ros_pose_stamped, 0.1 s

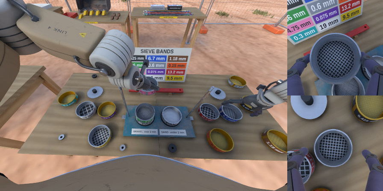R 361 -517 74, 23 -14 -96, -50 -87 0, 120, tips 0 -68 146, 0 69 147. L 434 -12 183, 58 -28 -77, -44 -90 0, 101, tips 0 59 147, 0 -58 147. Base. Camera 98 -2 544, 60 1 -80, 2 -100 0
right_pose: {position: {x: 0.3611, y: -0.5167, z: 0.0740}, orientation: {x: 0.957, y: -0.256, z: 0.129, w: 0.037}}
right_gripper: {position: 0.1205}
right_thumb: {thumb_x: 0.0000, thumb_y: -0.0684, thumb_z: 0.1459}
right_index: {index_x: 0.0000, index_y: 0.0687, index_z: 0.1470}
left_pose: {position: {x: 0.4336, y: -0.0121, z: 0.1828}, orientation: {x: 0.916, y: -0.211, z: 0.332, w: 0.075}}
left_gripper: {position: 0.1007}
left_thumb: {thumb_x: 0.0000, thumb_y: 0.0595, thumb_z: 0.1466}
left_index: {index_x: 0.0000, index_y: -0.0578, index_z: 0.1469}
base: {forward: 0.0000, left: 0.0000, turn_left: 0.000}

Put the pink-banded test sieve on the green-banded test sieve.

right_pose: {position: {x: 0.3613, y: -0.5165, z: 0.0745}, orientation: {x: 0.957, y: -0.255, z: 0.130, w: 0.038}}
right_gripper: {position: 0.1201}
right_thumb: {thumb_x: 0.0000, thumb_y: -0.0683, thumb_z: 0.1460}
right_index: {index_x: 0.0000, index_y: 0.0690, index_z: 0.1471}
left_pose: {position: {x: 0.3876, y: -0.0227, z: 0.1632}, orientation: {x: 0.904, y: -0.259, z: 0.327, w: 0.092}}
left_gripper: {position: 0.0862}
left_thumb: {thumb_x: 0.0000, thumb_y: 0.0388, thumb_z: 0.1475}
left_index: {index_x: 0.0000, index_y: -0.0279, index_z: 0.1468}
base: {forward: 0.0001, left: 0.0001, turn_left: 0.000}
